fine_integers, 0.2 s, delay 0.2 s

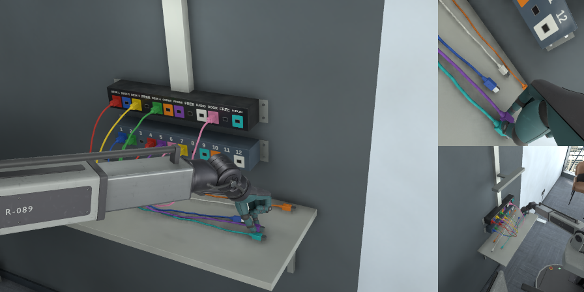R 713 -328 32, -5 -25 -97, 100 6 -6, 0, tips 15 36 122, 16 61 122, 7 32 73, -8 28 66, -17 31 58. Base. Camera -254 -810 820, 76 45 -46, 49 -87 -5
71279,-32845,3183,20438,21796,-3228,0,1494,3643,12217,1606,6056,12196,696,3176,7258,-798,2840,6623,-1685,3065,5752,0,0,0

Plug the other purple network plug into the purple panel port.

63785,-35338,3254,21205,22401,-5705,0,1706,5311,11560,1807,4630,11750,691,3244,7051,-798,2834,6341,-1667,3103,5720,3,1,0
